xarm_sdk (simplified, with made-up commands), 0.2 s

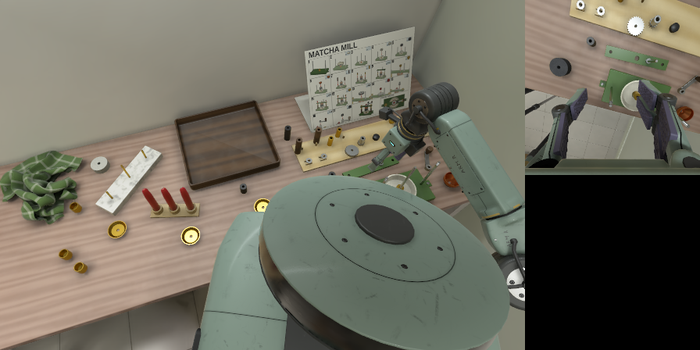R 536 -148 195, 9 8 -99, 67 -74 -1, 74. Base. Camera 9 102 941, 50 8 -86, 14 -99 -1
arm.set_servo_cartesian([536.1, -148.0, 195.1, -179.7, -6.9, 41.8])
arm.set_gripper_position(525)
base.move(0.0, 0.0, 0.0)

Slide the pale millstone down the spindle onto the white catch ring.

arm.set_servo_cartesian([536.2, -148.0, 195.1, -179.7, -6.8, 41.8])
base.move(-0.8, 28.7, 0.0)
